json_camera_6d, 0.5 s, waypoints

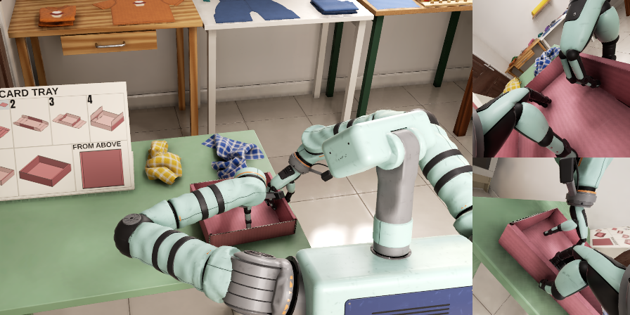R 117 126 1490, -3 82 57, -96 14 -24, 14, tips 14 28 103, 20 54 104, 4 55 104. L 15 150 1462, 3 79 61, 35 56 -75, 81, tips 13 11 103, 18 -88 105, 4 -89 105. Base. Camera 972, 3 -82 -57
{"right": {"position": [0.117, 0.126, 1.490], "rotation": [0.276, 0.557, -0.783, -0.961, 0.138, -0.240], "gripper": 0.014, "thumb": [0.014, 0.028, 0.103], "index": [0.020, 0.054, 0.104], "middle": [0.004, 0.055, 0.104]}, "left": {"position": [0.015, 0.150, 1.462], "rotation": [0.938, -0.235, 0.256, 0.345, 0.561, -0.752], "gripper": 0.081, "thumb": [0.013, 0.011, 0.103], "index": [0.018, -0.088, 0.105], "middle": [0.004, -0.089, 0.105]}, "base": [0.000, 0.000, 0.000]}

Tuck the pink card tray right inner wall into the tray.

{"right": {"position": [0.116, 0.124, 1.489], "rotation": [0.278, 0.556, -0.783, -0.960, 0.141, -0.241], "gripper": 0.000, "thumb": [0.017, 0.058, 0.087], "index": [0.017, 0.035, 0.096], "middle": [0.004, 0.046, 0.101]}, "left": {"position": [0.015, 0.160, 1.466], "rotation": [0.936, -0.241, 0.256, 0.348, 0.524, -0.777], "gripper": 0.072, "thumb": [0.013, 0.010, 0.104], "index": [0.018, -0.089, 0.104], "middle": [0.003, -0.079, 0.108]}, "base": [0.000, 0.000, -0.001]}
